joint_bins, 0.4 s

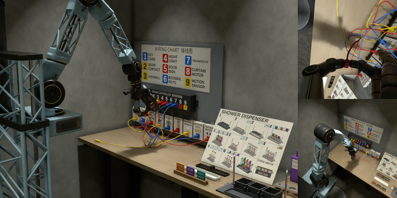R joints 15 19 7 130 -20 17 -4, 603 -107 213, 25 -10 -96, 95 23 23, 7, tips 0 -18 157, 30 95 176, 0 13 159, -30 94 176. Torso joints 510. Base. Camera -885 -1632 700, 69 70 -18, 71 -70 0

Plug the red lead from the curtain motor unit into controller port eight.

169 134 165 121 127 120 61 0 128 128 128 128 128 128 128 128 128 128 128 128 128 128 128 128
